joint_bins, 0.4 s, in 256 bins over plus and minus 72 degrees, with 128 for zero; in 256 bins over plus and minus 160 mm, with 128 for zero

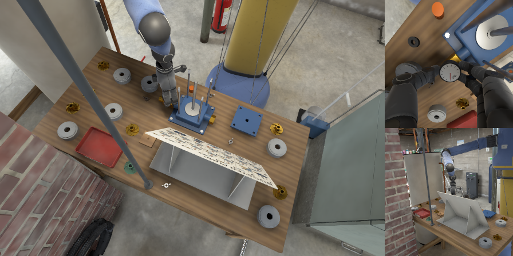R joints 75 55 -98 100 -71 -12 99, 697 -392 78, 0 0 -100, 82 57 0, 38, tips 0 -30 176, 15 31 178, -15 30 178. Torso joints 875. Base. Camera 1197 -211 900, -42 -4 -91, -23 97 6

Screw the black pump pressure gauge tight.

129 128 127 129 129 127 109 78 128 118 130 128 137 130 128 137 130 128 128 128 128
